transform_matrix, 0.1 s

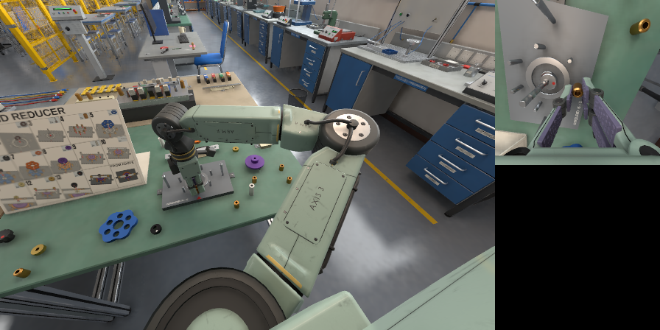R 620 -4 54, 0 0 -100, -99 -11 0, 16. Base. Camera 231 -30 521, 64 -26 -72, -38 -93 0
matrix: 0.105 -0.994 -0.001 0.620 -0.994 -0.105 -0.004 -0.004 0.004 0.002 -1.000 0.054; gripper: 0.016
base: 0.000 0.000 0.000

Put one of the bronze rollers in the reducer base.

matrix: 0.105 -0.994 0.002 0.620 -0.994 -0.105 0.004 -0.004 -0.004 -0.003 -1.000 0.043; gripper: 0.027
